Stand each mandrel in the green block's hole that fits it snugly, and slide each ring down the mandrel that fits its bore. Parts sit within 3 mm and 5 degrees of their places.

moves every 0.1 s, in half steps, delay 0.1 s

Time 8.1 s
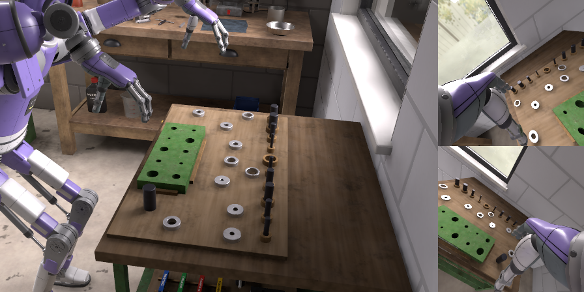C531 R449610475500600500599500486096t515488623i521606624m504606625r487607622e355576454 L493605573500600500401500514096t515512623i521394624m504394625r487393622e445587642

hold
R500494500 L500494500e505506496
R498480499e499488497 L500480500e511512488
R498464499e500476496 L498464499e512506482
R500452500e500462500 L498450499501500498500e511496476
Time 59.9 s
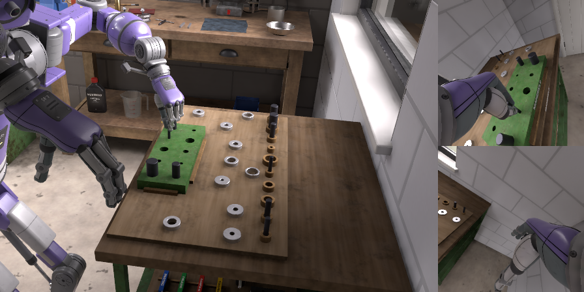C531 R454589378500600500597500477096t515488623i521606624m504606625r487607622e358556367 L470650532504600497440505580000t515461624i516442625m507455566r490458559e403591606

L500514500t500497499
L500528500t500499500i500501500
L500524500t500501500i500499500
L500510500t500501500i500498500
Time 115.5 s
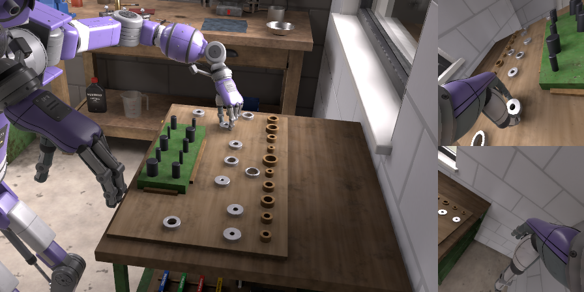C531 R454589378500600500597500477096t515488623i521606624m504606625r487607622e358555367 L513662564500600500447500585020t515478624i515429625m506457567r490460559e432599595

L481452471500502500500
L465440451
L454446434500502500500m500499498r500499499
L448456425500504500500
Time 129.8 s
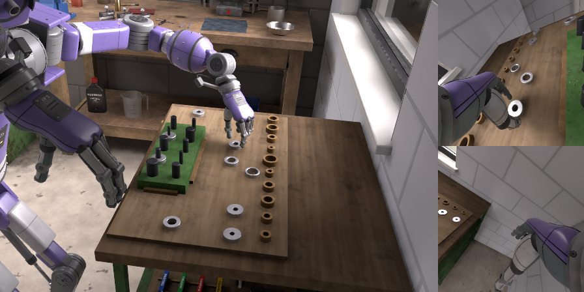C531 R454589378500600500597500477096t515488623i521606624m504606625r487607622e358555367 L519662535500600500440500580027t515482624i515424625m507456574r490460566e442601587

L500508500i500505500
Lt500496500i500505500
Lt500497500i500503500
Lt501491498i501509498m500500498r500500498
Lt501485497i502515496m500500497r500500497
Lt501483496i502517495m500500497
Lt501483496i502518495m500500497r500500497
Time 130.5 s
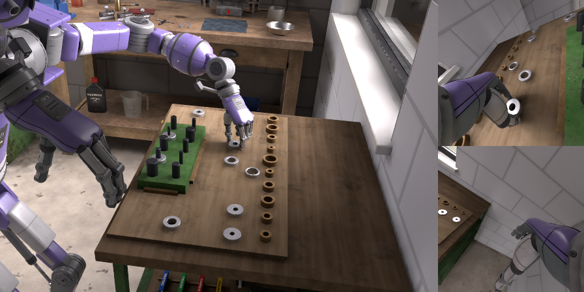C531 R454589378500600500597500477096t515488623i521606624m504606625r487607622e358555367 L519664535500600500440500580021t515479624i515430625m507456571r490460563e442602587

L500498500i502517496m500500497r500500497
L500494500m500500497
L498484499t501482496m500500497r500500497
L491474495
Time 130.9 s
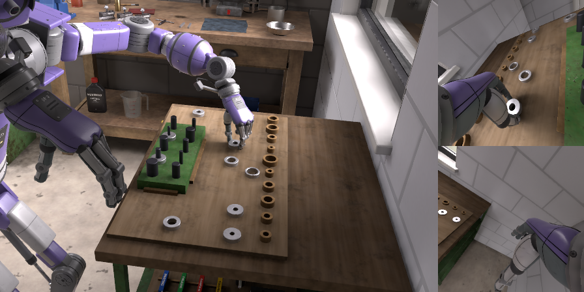C531 R454589378500600500597500477096t515488623i521606624m504606625r487607622e358555367 L519663535500600500440500580020t515478624i515430625m507456568r490460561e442602587

L471458482t501483496m500500497r500499497
L451446468
L438444459
L429448454m500499498r500499498
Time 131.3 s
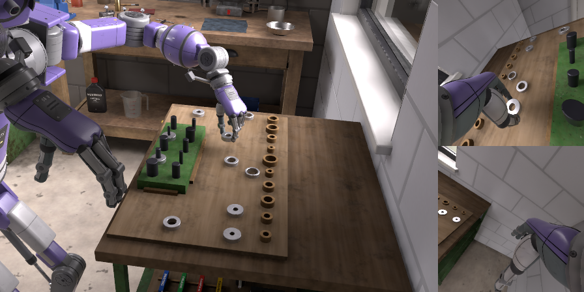C531 R454589378500600500597500477096t515488623i521606624m504606625r487607622e358555367 L512654530500600500440500580020t515478624i515430625m507456565r490459558e438599590

L426452452
L424454451
L428462453e484480512
L436472458e489488508
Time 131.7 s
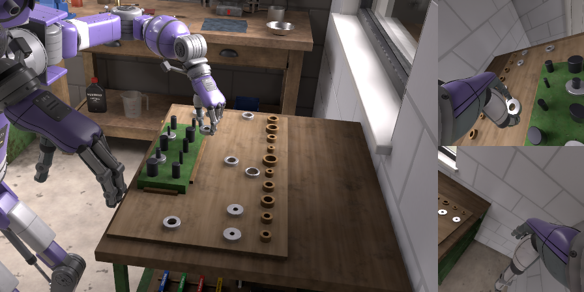C531 R454589378500600500597500477096t515488623i521606624m504606625r487607622e358555367 L494643518501600500440500580021t515478624i515430625m507455563r490458556e432594595

L453484469e497494501
L471498482
hold
L497500498
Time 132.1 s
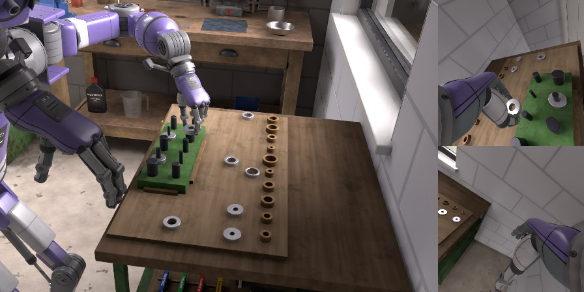C531 R454590378500600500597500477096t515488623i521606624m504606625r487607622e358555367 L487641514500600500440500580021t515478624i515430625m507455563r490458556e432593596

L500500500
hold
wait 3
L489514503
L481526505
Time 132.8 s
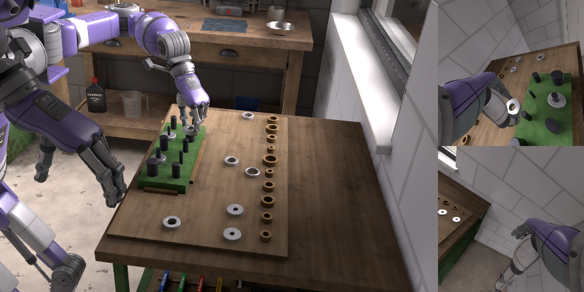C531 R454589378500600500597500477096t515488623i521606624m504606625r487607622e358555367 L486641514500600500440500580021t515478624i515430625m507455563r490458556e432593596

L484526505
L490522501
L497522501
L500520500
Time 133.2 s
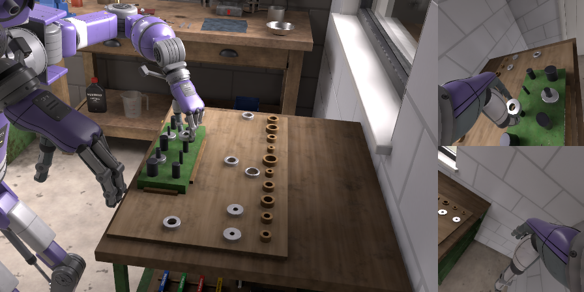C531 R454589378500600500597500477096t515488623i521606624m504606625r487607622e358555367 L483647515500600500440500580021t515478624i515430625m507455563r490458556e429595597

L500512500
hold
hold
hold
L500516500
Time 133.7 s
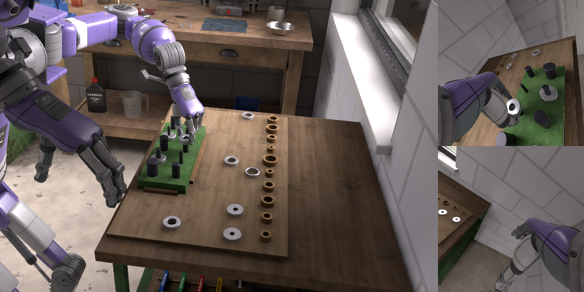C531 R454589378500600500597500477096t515488623i521606624m504606625r487607622e358555367 L483649514500600500440500580021t515478624i515430625m507455563r490458556e429595597

L500534500t501487497i502513497r500499500
L500538500t500496499i500504499
L500532500t500501500i500499500r500501500
L500520500t500501500i500499500r500501500
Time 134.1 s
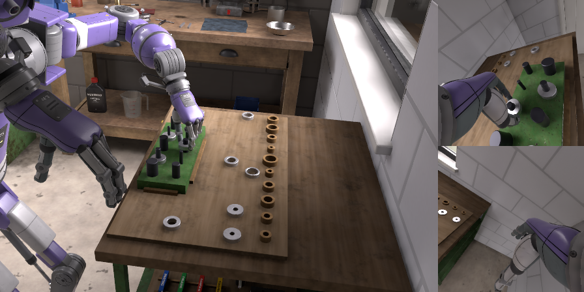C531 R454589378500600500597500477096t515488623i521606624m504606625r487607622e358555367 L483654515500600500440500580021t515479624i515429625m507455563r490457556e430597597

L500510500t500502500i500498500
Lt500502500i500498500
L500498500t500505500i500494500m500500502r500500502
L500486500t500506500i500491500m500501505r500501505
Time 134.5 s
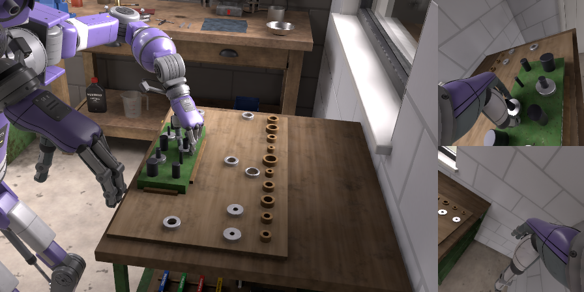C531 R454589378500600500597500477096t515488623i521606624m504606625r487607622e358555367 L483657515500600500440500580025t515481624i515427625m507455563r490458556e430597596

L503472499t500504500m500500506r500501506
L512454500i500497500m500500506r500501506
L529444498500502500500i500501500m499500506r500501505
L555458496500506500500
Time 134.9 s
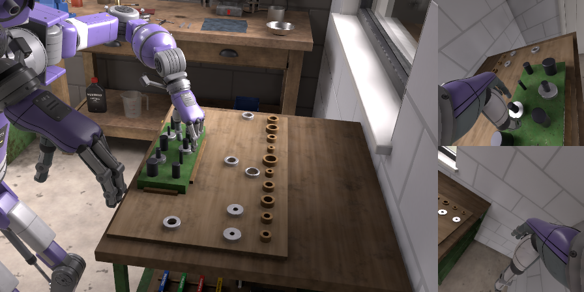C531 R454589378500600500597500477096t515488623i521606624m504606625r487607622e358555367 L484651515500600500440500580034t514486624i515419625m507456569r490459562e430596596

L579484493500508500500m500501503r500500502e547498469
L591510493500506500500r500500501e554502461
L591526493500506500500r500500501
L584536494500506500500
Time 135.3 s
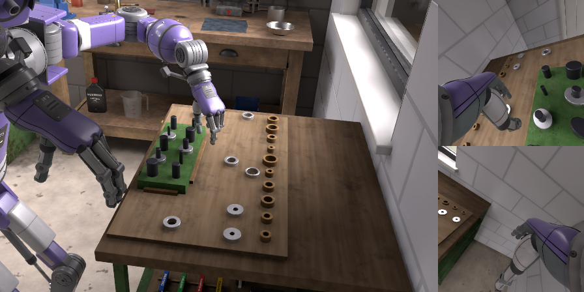C531 R454589378500600500597500477096t515488623i521606624m504606625r487607622e358555367 L499647513500600500444500583033t514486624i515420625m506457574r490460565e439596590

L569540495501506498500
L543534496
L523524499
L510512499
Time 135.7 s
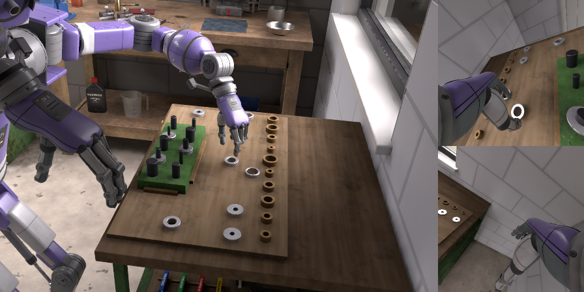C531 R454589378500600500597500477096t515488623i521606624m504606625r487607622e358555367 L515655512499600500447500585033t514486624i515420625m507457574r490460566e448600581

hold
hold
hold
hold
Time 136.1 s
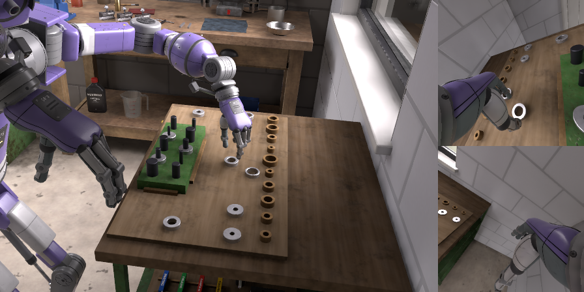C531 R454589378500600500597500477096t515488623i521606624m504606625r487607622e358555367 L515656512500600500447500585033t514486624i515420625m507457574r490460566e448600581

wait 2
L499510502
L499520502t501497500i501503500
L500528500t501495500i501505500
L500532500i500505500
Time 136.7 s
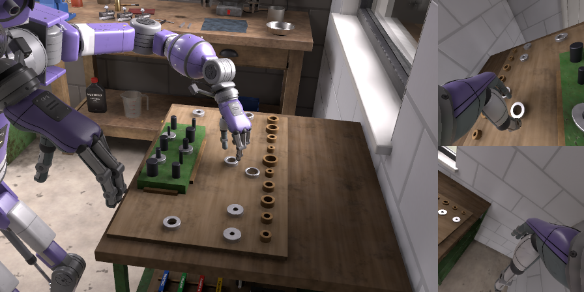C531 R454589378500600500597500477096t515488623i521606624m504606625r487607622e358555367 L515658512500600500447500585032t515486624i515421625m507457574r490460566e448601581

L500528500t500496500i500504500
L500518500t500496500i500504500
L500508500i500504500
Lt500497500i500504500
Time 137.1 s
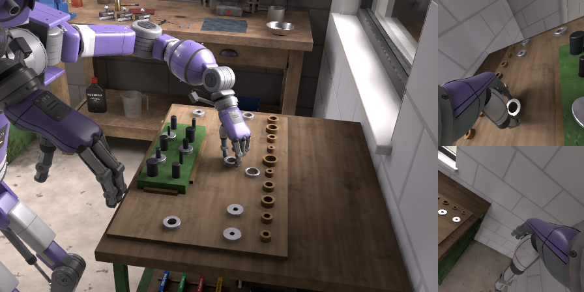C531 R454589378500600500597500477096t515488623i521606624m504606625r487607622e358555367 L515664512500600500447500585024t515480624i515426625m507457574r490460566e448603580

Lt500498500i500502500
Lt500492499i501508499m500500498r500500498
Lt501485497i502515497m500500497r500500497
Lt501483496i502516496m500500497
Lt501482496i502518495m500500497r500500497
L500498500m500500497r500500497
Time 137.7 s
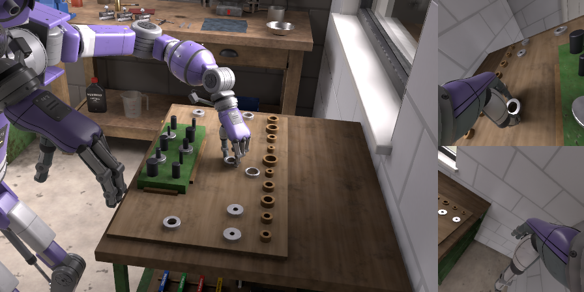C531 R454589378500600500597500477096t515488623i521606624m504606625r487607622e358555367 L515664512500600500447500585020t515478624i515429625m507457571r490460563e448603580

L500494500m500500497
L497482501i502517496m500500497r500500497
L490468501
L465450501m500500497r500499497e482472524
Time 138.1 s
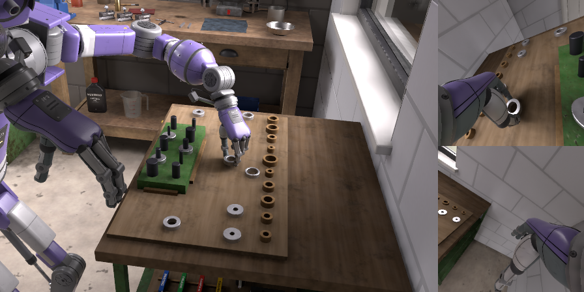C531 R454589378500600500597500477096t515488623i521606624m504606625r487607622e358555367 L515662512500600500447500585020t515478624i515429625m507457568r490460560e448603581

L439436503
L416438506
L407444508t502482496m500499498r500499499
L402456508
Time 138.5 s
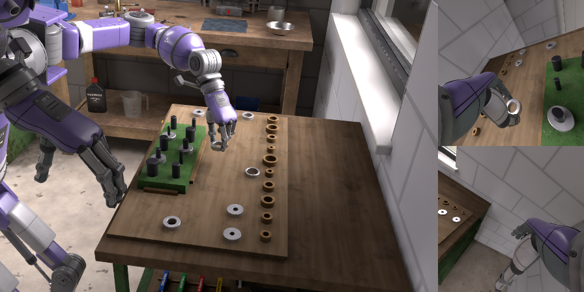C531 R454589378500600500597500477096t515488623i521606624m504606625r487607622e358555367 L503650513501600500447500585020t515478624i515429625m507457565r490459557e441597588

L400462507
L403470506m500499499r500499499
L410476505
L434488504
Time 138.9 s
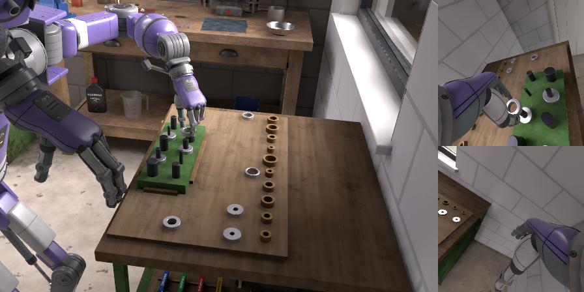C531 R454589378500600500597500477096t515488623i521606624m504606625r487607622e358556367 L482642514501600500447500585021t515478624i515429625m507455563r490458556e429594597

L461500504
L481504501
hold
hold
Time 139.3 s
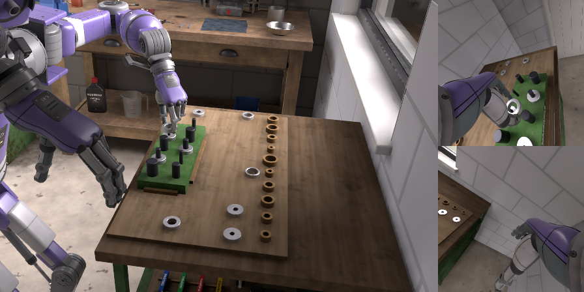C531 R454589378500600500597500477096t515488623i521606624m504606625r487607622e358556367 L472641515500600500447500585021t515478624i515429625m507455563r490457556e422593600

hold
hold
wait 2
L488514505
L476526510
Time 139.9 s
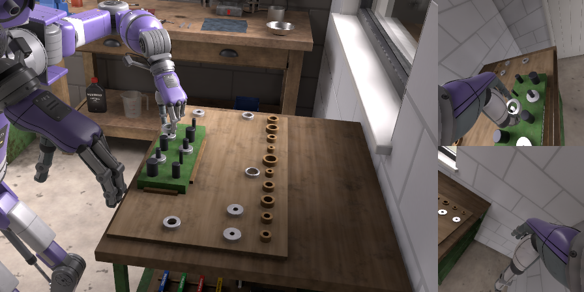C531 R454589378500600500597500477096t515488623i521606624m504606625r487607622e358555367 L472641515500600500447500585021t515478624i515429625m507455563r490457556e422593600

L479526509
L488522505
L497522501
L500520500
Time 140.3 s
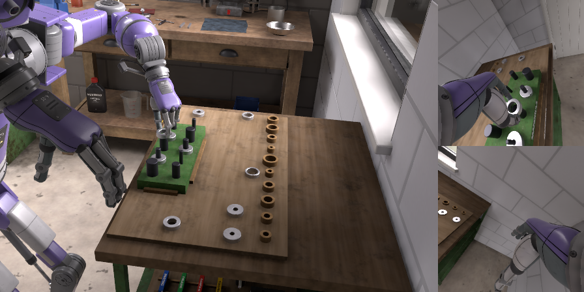C531 R454589378500600500597500477096t515488623i521606624m504606625r487607622e358555367 L468647517500600500447500585021t515478624i515429625m507455563r490457556e419594602

L500512500
hold
L500500500
hold
L500502500
L500518500
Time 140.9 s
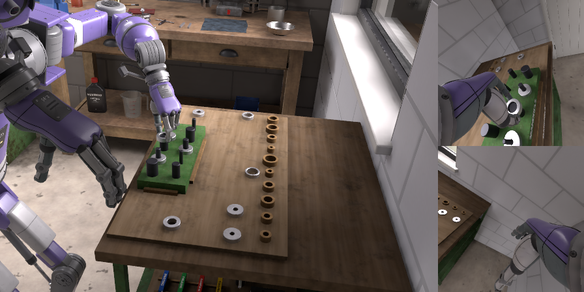C531 R454589378500600500597500477096t515488623i521606624m504606625r487607622e358555367 L468649517500600500447500585021t515478624i515429625m507455563r490457556e419594602

L500532500t501487497i502513497
L500536500t500495499i500504499
L500532500t500501500i500499500
L500520500t500501500i500499500
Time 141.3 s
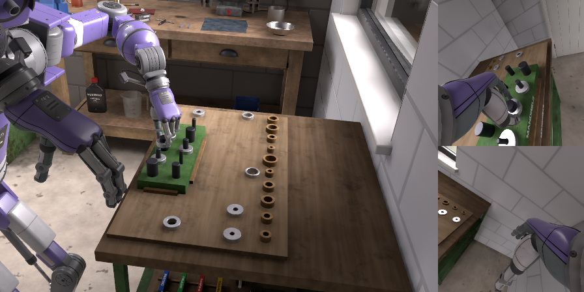C531 R454589378500600500597500477096t515488623i521606624m504606625r487607622e358555367 L468654517500600500447500585022t515479624i515429625m507455563r490457556e420595602

L500508500t500502500i500499500
L500504500t500502500i500498500
L500500500t500506500i500494500m500501502r500501502
L500486500i500494500m500501505r500501505
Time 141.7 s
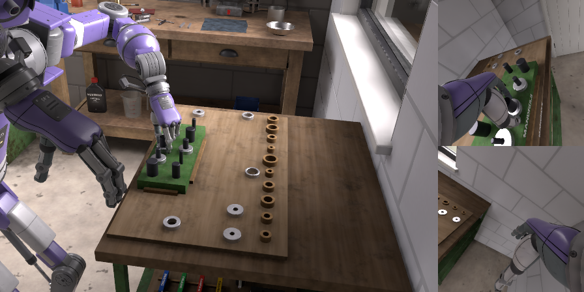C531 R454589378500600500597500477096t515488623i521606624m504606625r487607622e358555367 L468657517500600500447500585025t515481624i515426625m507455563r490457556e420596601

L500468500i500495500m500500506r500501505
L509442496500502500500m500500506r500501506
L523426492m500500506r500501505
L549428486500504500500m500501505r500501504e541486484
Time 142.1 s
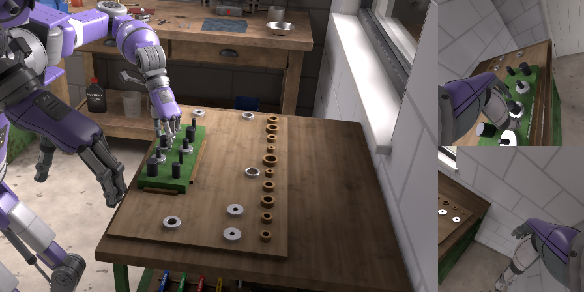C531 R454589378500600500597500477096t515488623i521606624m504606625r487607622e358555367 L470648516500600500448500585033t515486624i515420625m507456570r490459562e421594601

L571448480500506500500
L587470475500508500500r500500501
L593494472500508500500r500500501
L595510473500508500500
